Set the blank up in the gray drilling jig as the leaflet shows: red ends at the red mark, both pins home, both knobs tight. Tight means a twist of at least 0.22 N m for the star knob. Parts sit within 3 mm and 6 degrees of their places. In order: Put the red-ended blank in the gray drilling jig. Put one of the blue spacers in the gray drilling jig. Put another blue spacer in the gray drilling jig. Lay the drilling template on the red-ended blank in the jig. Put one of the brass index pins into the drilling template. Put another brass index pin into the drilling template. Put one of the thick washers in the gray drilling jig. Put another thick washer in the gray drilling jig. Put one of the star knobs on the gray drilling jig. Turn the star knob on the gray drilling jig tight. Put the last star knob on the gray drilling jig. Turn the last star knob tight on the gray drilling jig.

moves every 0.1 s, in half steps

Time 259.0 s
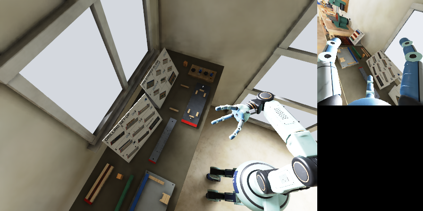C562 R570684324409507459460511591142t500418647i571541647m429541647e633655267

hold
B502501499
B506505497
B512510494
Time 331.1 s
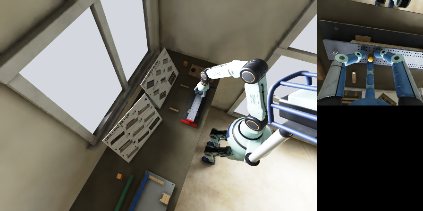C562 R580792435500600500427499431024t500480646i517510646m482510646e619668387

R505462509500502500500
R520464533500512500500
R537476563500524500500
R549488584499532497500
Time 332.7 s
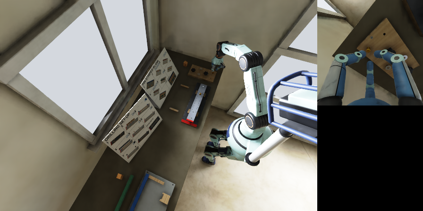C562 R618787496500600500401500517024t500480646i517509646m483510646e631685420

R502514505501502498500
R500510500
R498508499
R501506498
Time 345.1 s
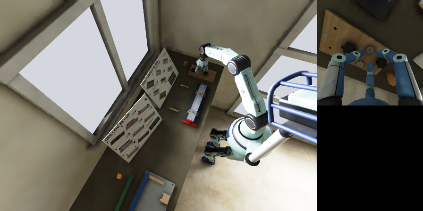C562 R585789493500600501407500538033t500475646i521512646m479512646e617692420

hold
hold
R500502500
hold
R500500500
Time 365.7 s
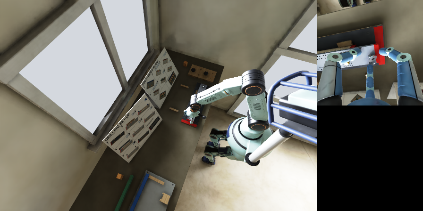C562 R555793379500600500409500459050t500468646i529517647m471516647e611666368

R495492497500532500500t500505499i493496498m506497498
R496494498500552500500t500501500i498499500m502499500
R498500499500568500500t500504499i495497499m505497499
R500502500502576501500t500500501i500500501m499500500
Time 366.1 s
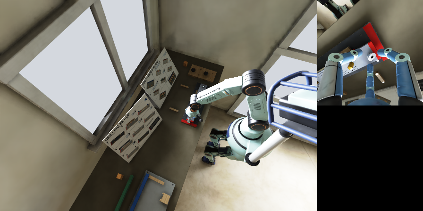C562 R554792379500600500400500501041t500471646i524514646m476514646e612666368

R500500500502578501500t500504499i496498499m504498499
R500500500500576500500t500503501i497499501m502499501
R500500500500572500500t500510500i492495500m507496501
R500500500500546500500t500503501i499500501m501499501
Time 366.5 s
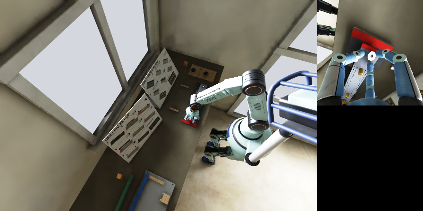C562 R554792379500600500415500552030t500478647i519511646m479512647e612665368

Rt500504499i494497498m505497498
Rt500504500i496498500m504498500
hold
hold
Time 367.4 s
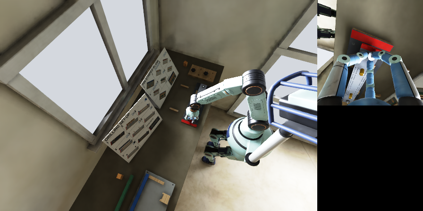C562 R554792379500600500416500554016t500484647i514508646m486508646e612665368

R495500497
R495500497
R495500497
R493500497
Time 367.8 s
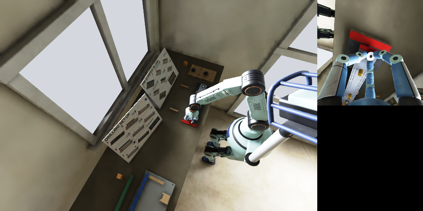C562 R553792378500600500416500554019t500482647i515509646m485508646e611666368

R493500497
R495500497
R496500498
R496500498
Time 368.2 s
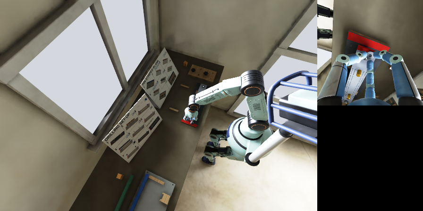C562 R551792378500600500416500554019t500482647i515509646m485508646e610666368

R496500498
hold
hold
hold
R500490500500508500500t500495500i505503500m495503500
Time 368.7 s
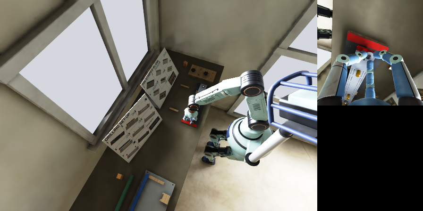C562 R551792377500600500416500554019t500482647i515509646m485508646e610666368

R500480500500514500500
R502474501500518500500t500496500
R502474501500520500500
R500476500501518498500
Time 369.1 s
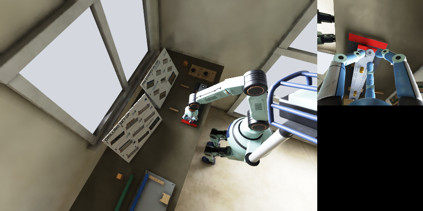C562 R551787378500600499424500564029t500477647i520511646m480511646e613665367

R499480502501514498500
R499490502500508500500
hold
R500500500
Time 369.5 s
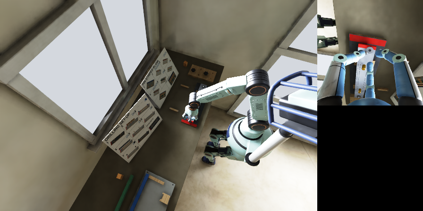C562 R551784378500600500428500570030t500477647i520512646m480511646e615664367

hold
Rt500499500
Rt500491503i507504503m493504503
Rt500473506i524514506m476514506
Rt500454503i540523503m460523503
Rt500456497i542524497m458524497
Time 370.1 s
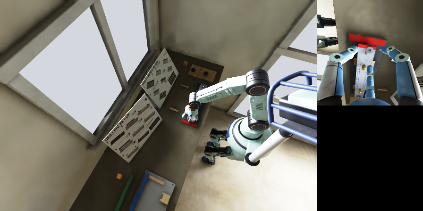C562 R551784378500600500428500569082t500450653i542524653m458524652e615664367

Rt500470494m471517494
Rt500483495i514508495
Rt500492498
hold
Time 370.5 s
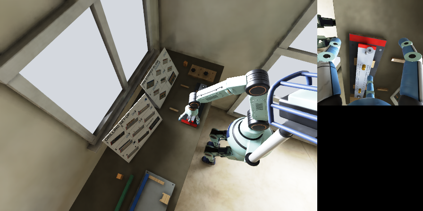C562 R551784378500600500428500569142t500417646i570540647m430540647e615664367

Rt500501500
Rt500507500i495497500m505497500
Rt500513500i490494500m511494500
Rt500512500i490494500m510494500
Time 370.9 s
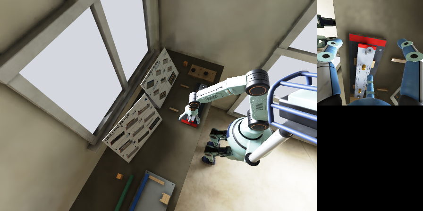C562 R551784378500600500428500569134t500424647i565537647m435537647e615664367

Rt500509500i491495500m510495500
Rt500506500i491495500m510495500
Rt500505500i491495500m509495500
Rt500505500i497498500m503498500
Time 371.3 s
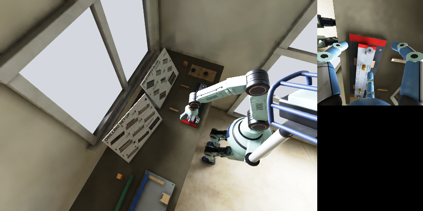C562 R551784378500600500428500569109t500435647i553531647m448531647e615664367

Rt500507500i497498500m503498500
Rt500498500i498499500
Rt500501500i492495500m508495500
Rt500503500i498499500m501499500
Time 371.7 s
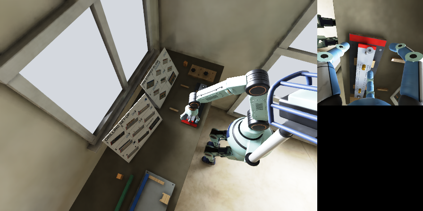C562 R551784378500600500428500569101t500437647i549528647m451528647e615664367

Rt500502500m500499500
Rt500505500i496498500m505497500
Ri496498500m504498500
Rt500512500i490494499m510495498
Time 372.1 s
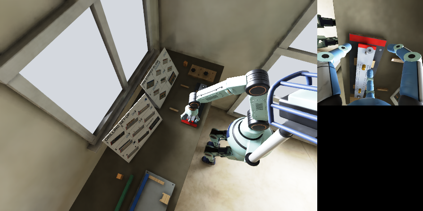C562 R551784378500600500428500569091t500443647i545526647m456525647e615664367

Rt500511500i490494496m510494495
Rt500509500i490494493m510494492
Rt500510493i490494488
Rt500512489i496498494m504498494
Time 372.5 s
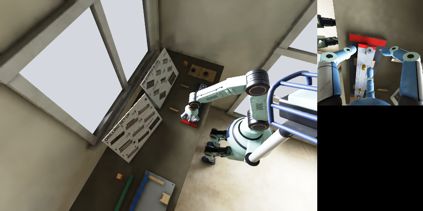C562 R551784378500600500428500569063t500457645i532518639m467519640e615664367

Rt500511488i497498494m504498494
Rt500505498i497498499m504498497
Rt500498503i498499498m502499498
Rt500500499
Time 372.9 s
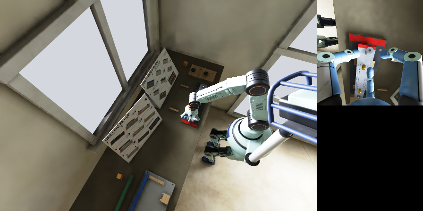C562 R551784378500600500428500569051t500466638i528516635m472517635e615664367

Rt500502497i500501500
Rt500502500i497498498m503498498
Rt500499501i501500500m500500499
Rt500506497i497498499m503498499
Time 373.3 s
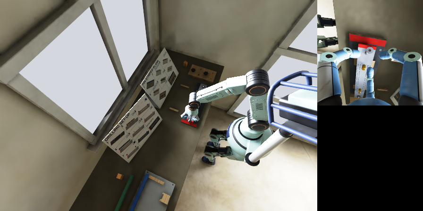C562 R551784378500600500428500569048t500466637i527515633m473515633e615664367

Rt500510495i495497499m505497499
Ri497499499
Rt500502499i495497500m505497500
Rt500503499i498499499m501499499
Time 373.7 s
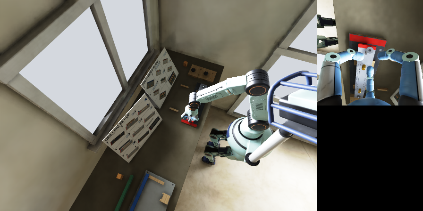C562 R551784378500600500428500569035t500475632i523513633m478513632e615664367

Rt500505499i496497498m503498498
Rt500500499i499499499m501499499
Rt500500499i496498499m504498499
Rt500499500i499500500m500500501
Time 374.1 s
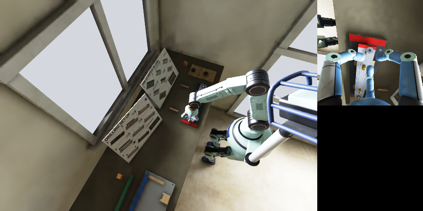C562 R551784378500600500428500569028t500477631i519511631m481511631e615664367

Rt500502500i497499499m502499499
Rt500499501i501501501m499501501
R500504500t500499501m499501501
R500522500
R500540500
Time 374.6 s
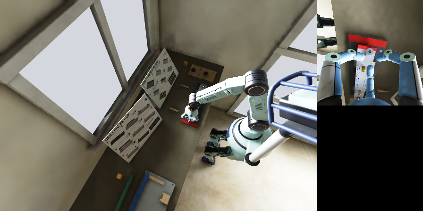C562 R551788378500600500428500569030t500477632i520512632m480511632e614664367

R499548502
R500544500502500501500
R500528500
R500512500
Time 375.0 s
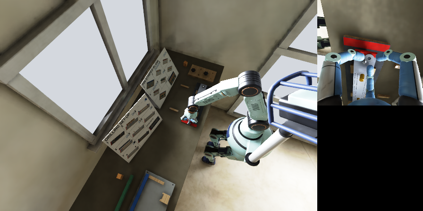C562 R551795378500600500428500569030t500477632i520512632m480512632e608668368

R502504501
hold
R500500500
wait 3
R500502500
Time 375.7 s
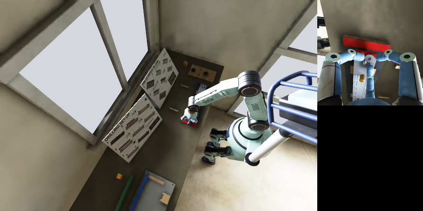C562 R551796378500600500428499569030t500477632i520512632m480512632e608668368

R500504500
R500504500
R500504500
hold
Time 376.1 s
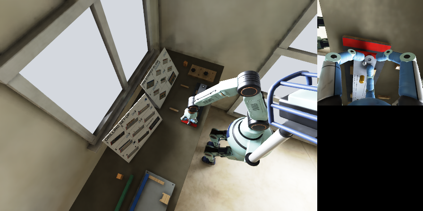C562 R551797378500600500428499569030t500477632i520512632m480512632e607668368

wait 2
Rt500505500i496498500m504498500
hold
Rt500505500i496498500m504498500
Rt500503500i496497500m504498500
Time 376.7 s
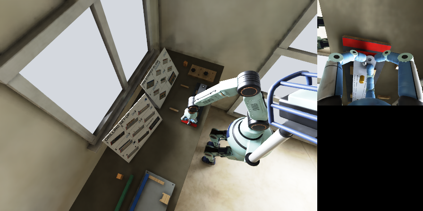C562 R551797378500600500428499569022t500482632i516510632m484510632e607668368

Rt500503500m504498500
Rt500503500i496497500m504497500
Rt500499500i499500500m500499500
R500502500t500501498i497498497m503498497
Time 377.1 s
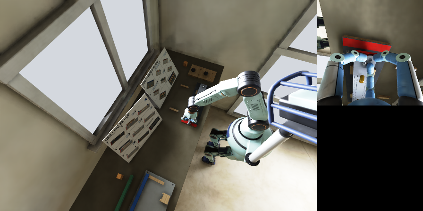C562 R551796378500600500428499569017t500483633i514508633m486509633e607668368

R500504500t500503497i495497496m505497496
R500504500t500503498i496498497
Rm504498498
R500504500
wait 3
R500502500
hold
hold
R500494500
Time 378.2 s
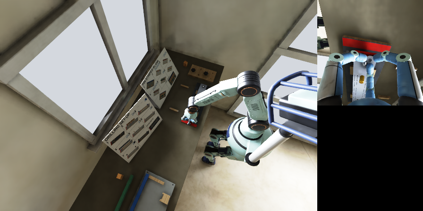C562 R551797378500600500428499569018t500483632i514508632m485508632e607668368

R500488500499500497500
R500486500
R500486500t500501499i497498498m503499498
R502482501
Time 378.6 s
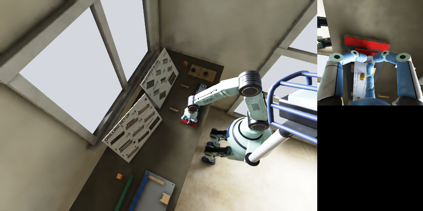C562 R551794378501600500428500569018t500483632i514508632m485508632e609667368

R505480503
R512488503
R515496505
R513500506
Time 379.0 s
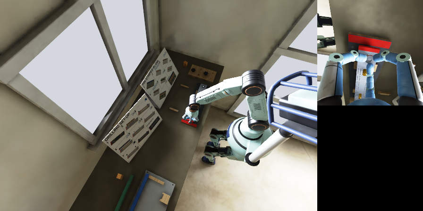C562 R553791379501600500428500569018t500482632i515508632m486508632e612665368

R509502504
R505502503
hold
hold
hold
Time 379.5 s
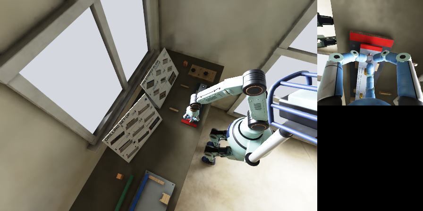C562 R555791379501600500428500569018t500482632i515508632m486508632e612665368

hold
R503502499
R503506499
R500508500
R500510500
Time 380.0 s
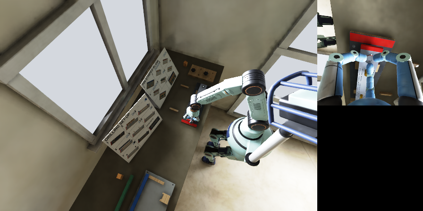C562 R555793379501600500428501569018t500482632i515508632m486508632e612666368

R500510500
R500506500
R500504500
hold
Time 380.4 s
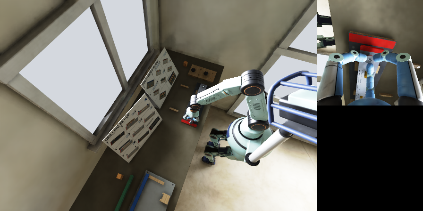C562 R555794379501600500428501569018t500482632i515508632m486508632e611666368

R500504500
hold
R500504500
hold
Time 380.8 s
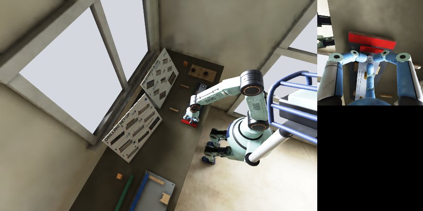C562 R555795379501600500428501569018t500482632i515508632m486508632e610666368

R500504500
hold
R500504500
hold
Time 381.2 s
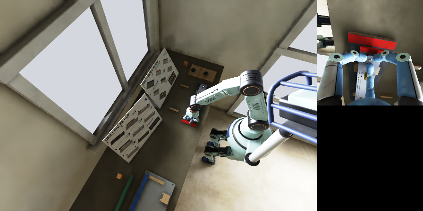C562 R555796379501600500428501569018t500482632i515508632m486508632e610667368

R500504500
hold
R500504500
hold
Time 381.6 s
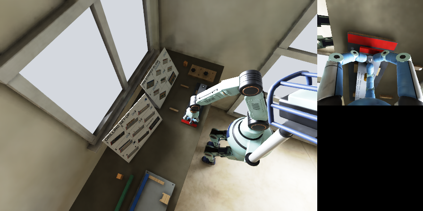C562 R555796379501600500428501569018t500482632i515508632m486508632e609667369

R500504500
hold
R500500500
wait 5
Rt500502500i497499499m502498499
Rt500501500i498500499m501499499
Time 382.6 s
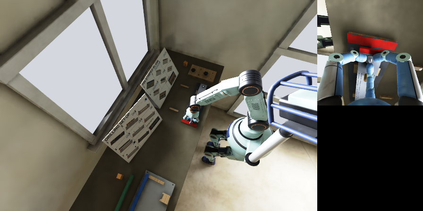C562 R555797379501600500428500569018t500482632i515508632m486508632e609667369

R500500500500502500500t500499500i501500500m500501500
Rt500497500i502501500m498501500
R500498500500504500500t500495500i504502500m496502500
R500494500t500495500i505503500m495503500
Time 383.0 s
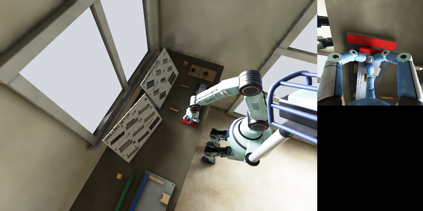C562 R555797379501600500429501571022t500480632i516509632m484509632e609667369

R500490500t500497500
Ri502502500
hold
hold
hold
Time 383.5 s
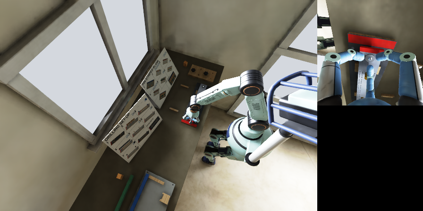C562 R555795379501600500430501571030t500477632i520511632m480512632e610667368

R500476500
R500454500
R500450500
R500458500
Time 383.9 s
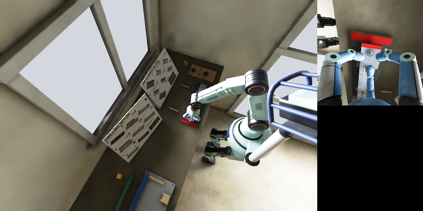C562 R555788379500600500430500571030t500477632i520511632m480512632e615664367

R500474500
hold
hold
hold
Rt500498503i503502503m497501503
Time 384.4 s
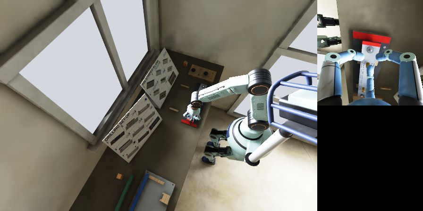C562 R555784379501600500430501571030t500477632i520511632m480512632e617663367

Rt500486511i513508511m487507511
Rt500468515i531518516m469518516
Rt500456511i543525511m457525511
Rt500460504i537521503m463522503
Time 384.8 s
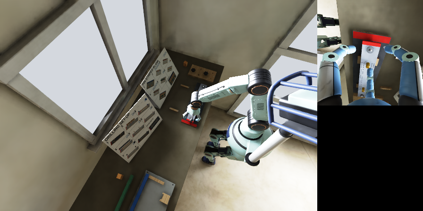C562 R555784379501600500430501571096t500445648i549529649m451528649e617663367

Rt500473499
Rt500487498m491505498
hold
hold
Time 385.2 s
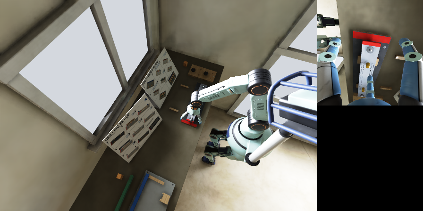C562 R555784379501600500430501571142t500418647i570540647m429541647e617663367

R509494519500496500500t500512500i490494500m510494500
R517490543500492500500t500512500
R526492572499486502500t500510499i491495499m509495499
R535496591500482500500t500506499i492495499m508495499
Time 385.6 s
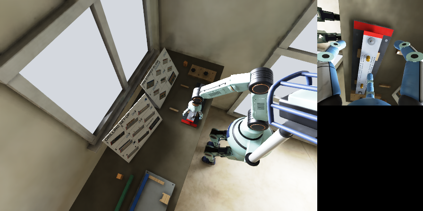C562 R558783388500600500425500567123t500430647i560534647m439535647e620662369

R539500597500478500500t500506499i491495499m509495499
R540500600500476500500t500506500i490494500m510494500
R540500600500474500500t500506500i489494500m511494500
R538500599500474500500t500507500i489494500m511494500
